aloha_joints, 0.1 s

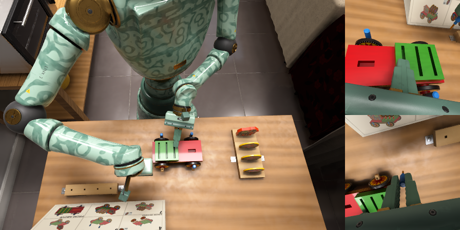R joints 43 63 -55 109 98 -102 104, 396 -346 134, -1 0 -100, -53 -85 0, 11. L joints 25 1 -73 93 6 -61 55, 373 -169 90, 57 -56 -60, -70 -72 0, 0. Torso joints 380. Base. Camera 558 -325 885, -34 25 -91, 56 83 1
[0.431, 0.025, -1.266, 1.615, 0.097, -1.060, 0.958, 0.00, 0.746, 1.106, -0.960, 1.906, 1.706, -1.780, 1.814, 0.10, 0.380, 0.000, 0.000, 0.000]

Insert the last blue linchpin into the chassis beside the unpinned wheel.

[0.434, 0.022, -1.268, 1.591, 0.112, -1.061, 0.954, 0.00, 0.816, 0.966, -1.012, 1.877, 1.703, -1.871, 1.944, 0.00, 0.379, 0.000, 0.000, 0.000]
